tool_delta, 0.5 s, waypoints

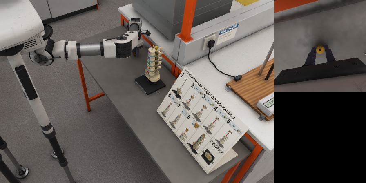R -5 1145 1343, 0 100 0, 55 0 -83, 30. Base. Camera 1171, 0 75 66, 100 -1 0

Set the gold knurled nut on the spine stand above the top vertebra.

R500500481500500486495 B500500500
